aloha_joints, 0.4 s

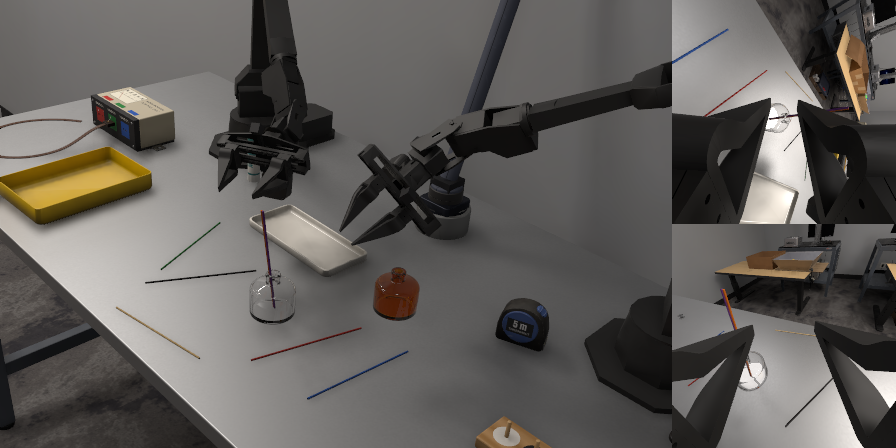R joints 60 10 119 -120 38 -43, 405 -85 167, 86 43 -27, 44 -90 -2, 55. L joints 65 3 114 -64 42 -28, 358 112 168, 77 -23 -60, 36 -62 70, 24. Camera 1062 784 729, -62 -62 -49, -73 68 6
[1.143, 0.046, 1.993, -1.117, 0.734, -0.495, 0.37, 1.052, 0.175, 2.085, -2.086, 0.660, -0.752, 0.84]

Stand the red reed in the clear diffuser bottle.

[1.076, 0.138, 1.846, -0.799, 0.810, -0.108, 0.37, 0.938, 0.042, 2.179, -2.091, 0.654, -0.750, 0.99]
